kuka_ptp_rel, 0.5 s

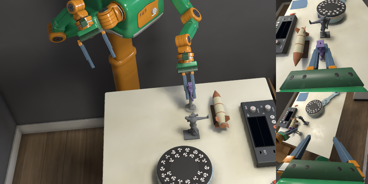R joints 110 136 -39 144 -62 98 49, 201 -342 280, 66 -17 -73, -50 -83 -26, 80. L joints 54 -5 -63 75 -155 59 27, 479 -152 95, 57 -51 -64, -67 -74 -1, 16. Torso joints 887. Camera 1197 -1054 1353, -52 45 -72, 73 68 -10

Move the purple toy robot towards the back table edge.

L: PTP_REL {A1 3.38, A2 -0.25, A3 1.82, A4 2.62, A5 2.44, A6 4.95, A7 0.05}
L: GRIP(11.6)
